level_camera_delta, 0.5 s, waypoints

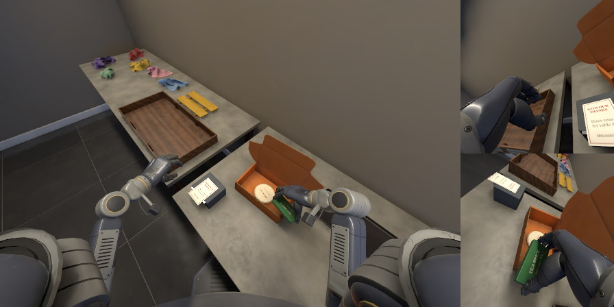R 215 598 207, -8 99 -14, -53 8 85, 96, tips 15 -11 123, 21 100 126, 4 100 125, -12 100 122, -27 93 108. L -213 522 330, 24 83 51, -37 56 -74, 30, tips 15 -24 125, 21 -69 125, 4 -69 125, -13 -70 122, -28 -72 109. Base. Head 0 52. Camera 1526, 0 78 62, 100 0 0

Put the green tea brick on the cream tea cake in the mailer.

R436498589516468492486t500522504i500490502m500492500r500495500l499503499 L500500501500500500502t500500500i500499500m500500500l500500500 B500500500
